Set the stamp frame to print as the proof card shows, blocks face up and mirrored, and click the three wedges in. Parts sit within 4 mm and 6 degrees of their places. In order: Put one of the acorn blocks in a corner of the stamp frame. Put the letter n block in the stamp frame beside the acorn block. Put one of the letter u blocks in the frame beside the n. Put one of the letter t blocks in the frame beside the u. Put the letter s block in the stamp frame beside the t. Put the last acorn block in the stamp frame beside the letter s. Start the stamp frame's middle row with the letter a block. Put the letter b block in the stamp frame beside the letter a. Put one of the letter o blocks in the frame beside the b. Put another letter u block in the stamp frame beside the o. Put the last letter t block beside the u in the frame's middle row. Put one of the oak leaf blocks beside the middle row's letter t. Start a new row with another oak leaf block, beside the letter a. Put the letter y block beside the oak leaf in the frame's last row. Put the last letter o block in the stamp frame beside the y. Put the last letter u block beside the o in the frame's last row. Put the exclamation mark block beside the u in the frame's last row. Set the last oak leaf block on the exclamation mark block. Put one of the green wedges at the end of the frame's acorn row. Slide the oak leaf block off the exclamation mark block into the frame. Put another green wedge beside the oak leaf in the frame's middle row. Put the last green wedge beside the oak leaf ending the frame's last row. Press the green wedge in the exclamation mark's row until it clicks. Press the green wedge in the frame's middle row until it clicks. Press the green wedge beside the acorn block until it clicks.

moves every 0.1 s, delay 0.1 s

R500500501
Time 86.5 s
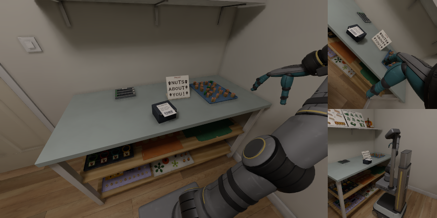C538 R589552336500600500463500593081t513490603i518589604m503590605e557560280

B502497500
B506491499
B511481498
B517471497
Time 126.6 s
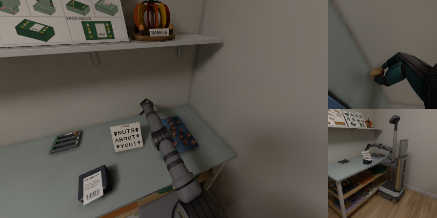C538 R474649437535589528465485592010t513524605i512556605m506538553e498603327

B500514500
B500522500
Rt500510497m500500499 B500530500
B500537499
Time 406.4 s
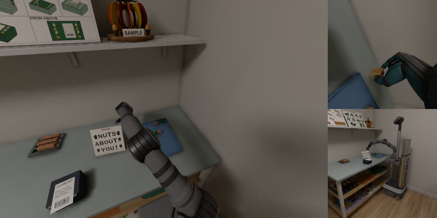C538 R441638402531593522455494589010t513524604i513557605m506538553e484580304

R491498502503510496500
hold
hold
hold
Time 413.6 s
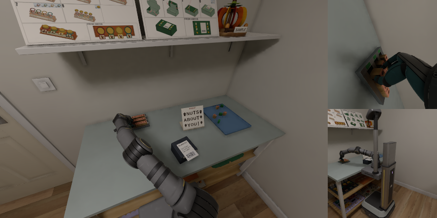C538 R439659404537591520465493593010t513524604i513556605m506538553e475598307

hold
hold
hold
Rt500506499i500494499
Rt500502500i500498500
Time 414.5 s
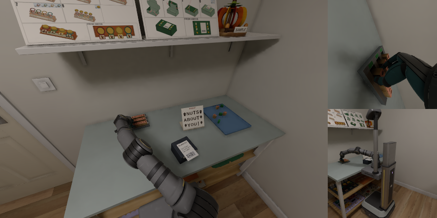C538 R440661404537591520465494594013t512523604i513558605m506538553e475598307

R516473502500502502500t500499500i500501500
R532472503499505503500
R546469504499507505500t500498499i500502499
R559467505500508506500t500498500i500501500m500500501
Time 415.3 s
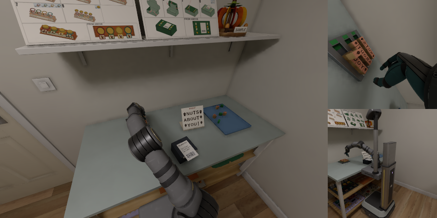C538 R462642406531594516476491597016t512520604i513560605m506537555e486577303

R571471505501510506500t501499500m500500504
R571471505501510507500m500500503
R570471505501510507500
R570472505501510507500m500500501
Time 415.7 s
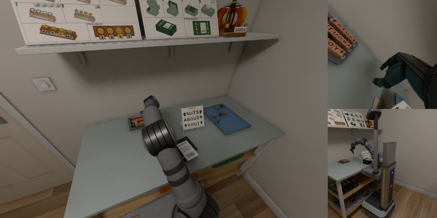C538 R489631408524596513490489599018t513519604i513561605m506537561e497567302

R570472505502510506500
R571473506502510506500
R571475506502510507500
R572480505502510507500
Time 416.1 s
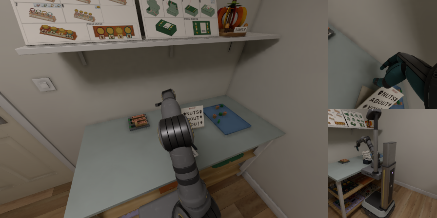C538 R510622410518598513502487599018t513518604i513561605m506537562e509562301

R574485505503510507500
R575491505503510507500
R575496506504510507500
R575499505504510506500
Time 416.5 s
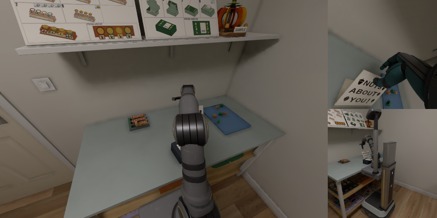C538 R535615412511598513515485598018t513519604i513561605m506537562e519561303

R575500505504510506500
R575503505504510506500
R574507505504510506500
R570518505505509506500
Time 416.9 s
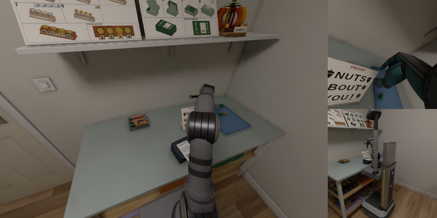C538 R564615414504598517529482594018t513519604i513561605m506537562e529564309

R566530504505509505500
R559542504505508505500
R554550503504507504500
R548556503504506504500
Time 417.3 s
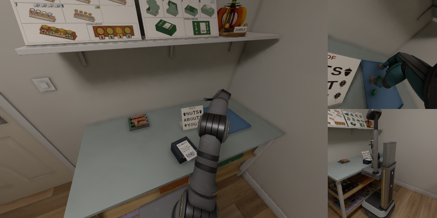C538 R585622416500598521539480590018t513519604i513561605m506537562e541571315

R545558503503506503500
R539556502503505502500
R533550502503504502500
R524539501502503502500
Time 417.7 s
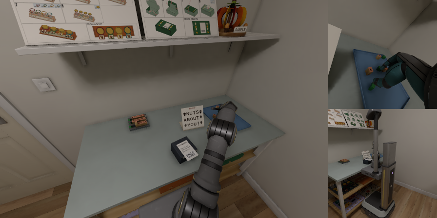C538 R604643417497597525548479585018t513519604i513561605m506537562e553583319

R516527501502503501500
R508515501
hold
hold
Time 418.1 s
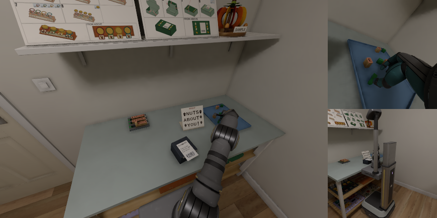C538 R611655418497596528551478583018t513518604i513561605m506537562e558592321

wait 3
R499500500
R498500500
hold
hold
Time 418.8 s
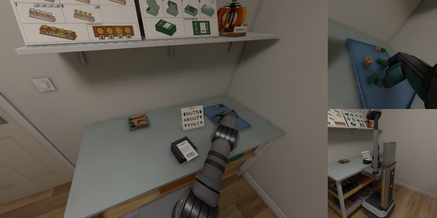C538 R611655418497596528551477583018t513518604i513561605m506537562e558592321

hold
R501508502
R501517504
R501522504
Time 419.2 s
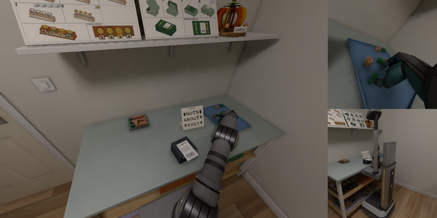C538 R610656418497596528551477583018t513519604i513561605m506537562e559592321

R501518503t500502500i500499500
R500511501t500504500i500497500
hold
Rt500503500i500497500
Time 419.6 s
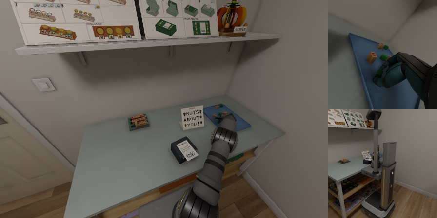C538 R611663419497596528551478583015t513521604i513559605m506537562e560597322

Rt500503500i500497500
Ri500497500
Rt499500500i500499500
Rt500504499i501496499m500500499
Rt500508498i501492498m500500497
hold
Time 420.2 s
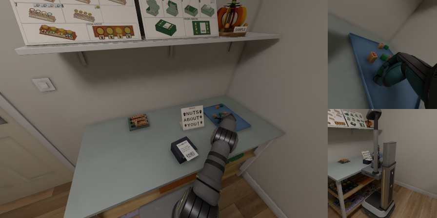C538 R611663419497596528551477583013t513522604i513558605m506537562e560597322

R500498500t501508498i501492498m500500497
R500493500t501508498m500500497
R500485500
R499474500m500500497
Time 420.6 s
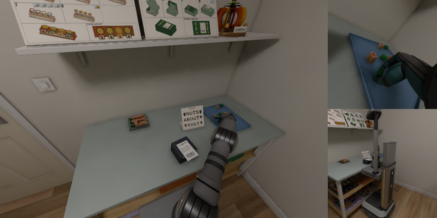C538 R611662419497596528551477583011t513523604i513556605m506537558e560597322

R498466500500499500500
R494465501
R489467501499498500500m500500498
R478463502499496500500e482476497
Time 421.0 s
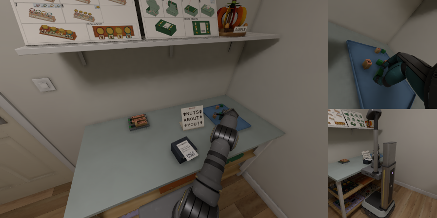C538 R610652419497596528550477583011t513524604i513556605m506537555e558592321

R468454502499495500500
R458447502500493500500m500501498
R453444502500493500500
R448446503500492500500
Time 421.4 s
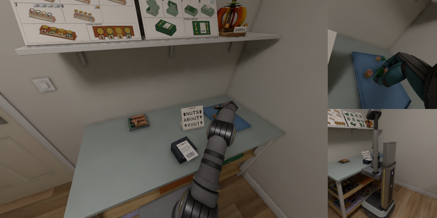C538 R601638420495596527546478586011t513524604i513556605m506537553e551582319

R445449503499491501500
R440458504499490501500
R435467504499489501500
R430480504499489500500
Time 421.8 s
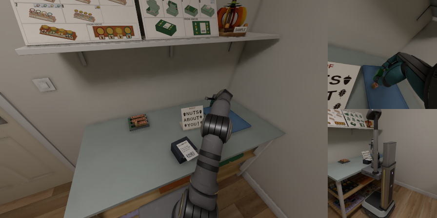C538 R582620420492596526537478590011t513524604i513556605m506538552e542572315

R427491504499489500500
R425498504499488500500
R425501505500488501500
R425502505500488500500
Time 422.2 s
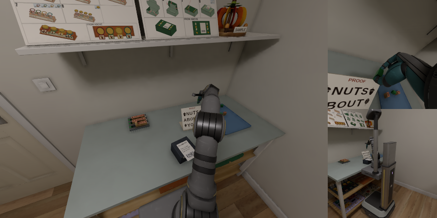C538 R557615422489596524525479595011t513524604i513556605m506538552e533567311

R425504505500488500500
R426507505499488500500
R427512504499488501500
R428517504499488501500
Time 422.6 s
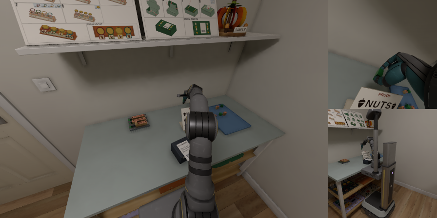C538 R531616423486596522510479597011t513524604i513556605m506538552e526565310

R429522504500488501500
R430526504500489500500
R430526505500489500500
R430527504499489500500
